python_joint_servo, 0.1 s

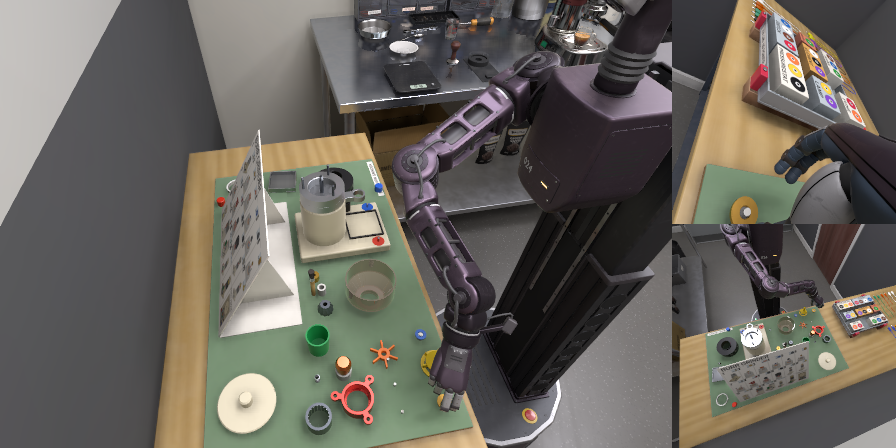R joints 70 -14 -109 84 40 -51 58, 348 276 885, 0 -1 -100, 50 87 -1, 43, tips 13 12 104, 20 67 105, 5 67 105, -9 34 56, -18 33 50. Torso joints 741. Base. Camera 595 539 1665, -10 -68 -73, -99 17 -2
arm.servo_j([1.216, -0.240, -1.901, 1.462, 0.691, -0.890, 1.012])
arm.gripper.move(0.043)
arm.move_thumb(0.013, 0.012, 0.104)
arm.move_index(0.020, 0.067, 0.105)
arm.move_middle(0.005, 0.067, 0.105)
arm.move_ring(-0.009, 0.034, 0.056)
arm.move_little(-0.018, 0.033, 0.050)
torso.move(0.741)
base.move(0.000, 0.000, 0.000)

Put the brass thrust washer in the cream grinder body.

arm.servo_j([1.178, -0.231, -1.875, 1.457, 0.666, -0.907, 0.985])
arm.move_middle(0.005, 0.066, 0.105)
arm.move_little(-0.018, 0.033, 0.049)
